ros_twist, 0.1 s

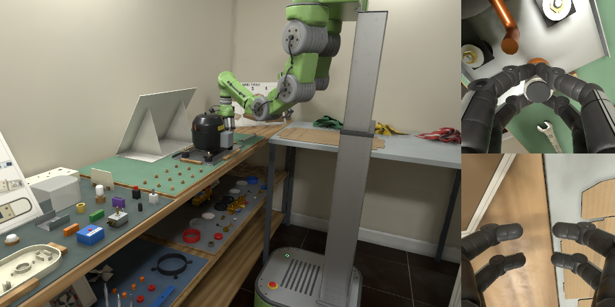R 367 -638 880, 0 4 -100, -99 12 0, 28, tips 18 -22 131, 18 22 130, -18 22 131, -18 -22 131. L 479 -39 885, 1 1 -100, 87 -50 1, 0, tips 20 3 145, 18 -9 146, -18 -10 146, -18 10 146. Base. Camera -165 1311 1248, 39 -87 -29, -91 -42 2

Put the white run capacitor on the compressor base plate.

right_twist: {linear: {x: 0.000, y: 0.000, z: 0.000}, angular: {x: 0.00, y: 0.00, z: 0.00}}
right_gripper: {position: 0.028}
right_thumb: {thumb_x: 0.000, thumb_y: 0.000, thumb_z: 0.000}
right_index: {index_x: 0.000, index_y: 0.000, index_z: 0.000}
right_middle: {middle_x: 0.000, middle_y: 0.000, middle_z: 0.000}
right_ring: {ring_x: 0.000, ring_y: 0.000, ring_z: 0.000}
left_twist: {linear: {x: 0.001, y: 0.000, z: 0.015}, angular: {x: 0.00, y: 0.00, z: 0.00}}
left_gripper: {position: 0.000}
left_thumb: {thumb_x: 0.000, thumb_y: 0.000, thumb_z: 0.000}
left_index: {index_x: 0.000, index_y: 0.000, index_z: 0.000}
left_middle: {middle_x: 0.000, middle_y: 0.000, middle_z: 0.000}
left_ring: {ring_x: 0.000, ring_y: 0.000, ring_z: 0.000}
cmd_vel: {linear: {x: 0.000, y: 0.000}, angular: {z: 0.00}}
